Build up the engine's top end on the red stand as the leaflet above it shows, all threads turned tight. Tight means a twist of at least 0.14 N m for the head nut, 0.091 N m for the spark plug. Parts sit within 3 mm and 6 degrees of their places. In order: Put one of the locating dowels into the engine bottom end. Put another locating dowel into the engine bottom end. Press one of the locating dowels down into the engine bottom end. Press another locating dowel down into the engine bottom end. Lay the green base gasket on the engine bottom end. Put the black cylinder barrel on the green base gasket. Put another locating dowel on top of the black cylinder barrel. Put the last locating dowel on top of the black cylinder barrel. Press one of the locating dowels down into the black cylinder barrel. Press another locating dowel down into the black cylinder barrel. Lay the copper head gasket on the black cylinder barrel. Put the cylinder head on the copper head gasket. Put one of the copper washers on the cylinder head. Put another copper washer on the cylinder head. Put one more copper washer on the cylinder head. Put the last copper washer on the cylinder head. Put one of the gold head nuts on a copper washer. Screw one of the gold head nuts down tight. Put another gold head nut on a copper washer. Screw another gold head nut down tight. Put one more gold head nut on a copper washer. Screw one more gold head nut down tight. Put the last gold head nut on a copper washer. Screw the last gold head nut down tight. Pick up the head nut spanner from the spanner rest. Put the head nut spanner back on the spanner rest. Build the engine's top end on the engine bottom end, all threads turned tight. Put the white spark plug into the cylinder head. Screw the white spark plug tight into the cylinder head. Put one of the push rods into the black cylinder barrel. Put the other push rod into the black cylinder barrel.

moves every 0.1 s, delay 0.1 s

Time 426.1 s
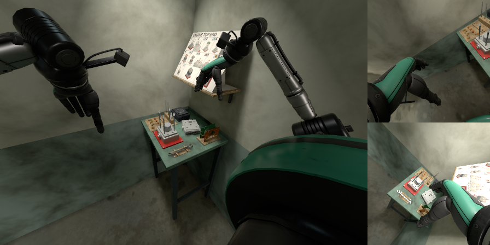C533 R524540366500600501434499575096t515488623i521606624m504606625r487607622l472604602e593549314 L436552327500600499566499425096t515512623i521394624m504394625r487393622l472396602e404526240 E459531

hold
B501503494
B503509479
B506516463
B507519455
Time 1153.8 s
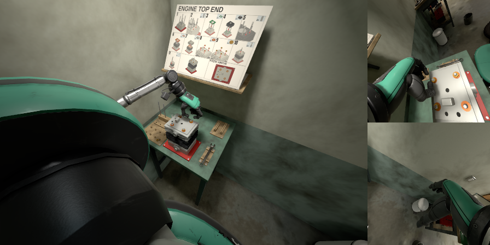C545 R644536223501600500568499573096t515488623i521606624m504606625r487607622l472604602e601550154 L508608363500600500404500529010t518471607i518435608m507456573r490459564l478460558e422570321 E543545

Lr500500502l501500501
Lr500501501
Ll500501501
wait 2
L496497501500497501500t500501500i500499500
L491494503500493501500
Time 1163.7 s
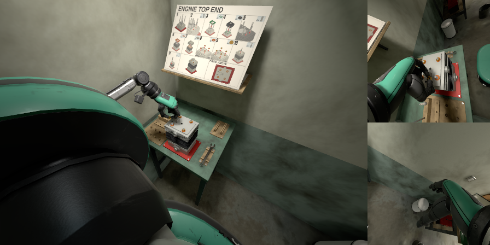C545 R644537223501600500568499573096t515488623i521606624m504606625r487607622l472604602e601550154 L482605360499600500400499510002t518466606i519442608m507455564r490459558l478459553e405568303 E543545

L505512496500508500500
L502513498500504500500
L500511500
L500506500t500497499i500504497r500499499l500499499
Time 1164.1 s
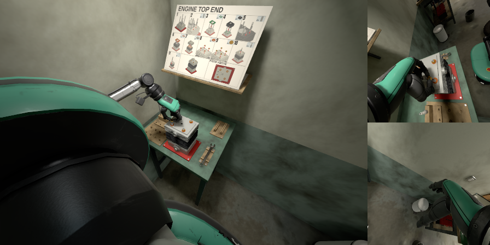C545 R644537223501600500568499573096t515488623i521606624m504606625r487607622l472604602e601550154 L484609358499600500403499523002t518466606i519442608m507455564r490459558l478459553e406568306 E543545

L500502500
hold
hold
hold
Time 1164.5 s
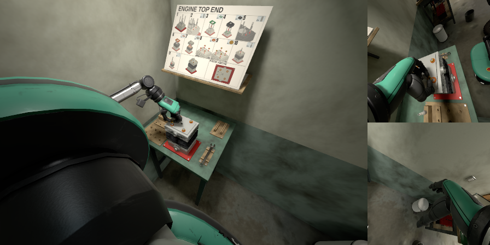C545 R644537223501600500568499573096t515488623i521606624m504606625r487607622l472604602e601550154 L484611358499600500403499522002t518466606i518442607m507455564r490458557l478458552e406568306 E543545

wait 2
L500500499500500501500
L500501499500500502500
L500502499500500504500
L500503499500500504500
L500503500
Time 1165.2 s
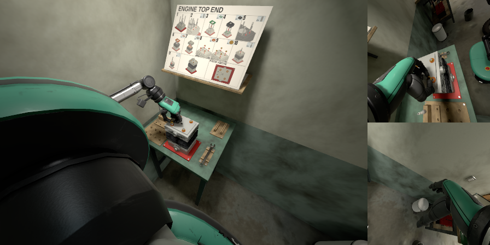C545 R644537223501600500568499573096t515488623i521606624m504606625r487607622l472604602e601550154 L484611358496600500403496522002t518466606i518442607m507455564r490458557l478458552e406567306 E543545

L500503500
L499503500
hold
L500501500
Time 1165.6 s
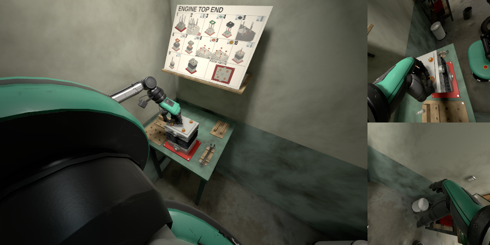C545 R644537223501600500568499573096t515488623i521606624m504606625r487607622l472604602e601550154 L484613358494600500403494522002t518466606i518442607m507455564r490458557l478458552e406567307 E543545

hold
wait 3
Lt500495498i501506497
L500501500t500494498m500500499
L500502500r500499499l500500499
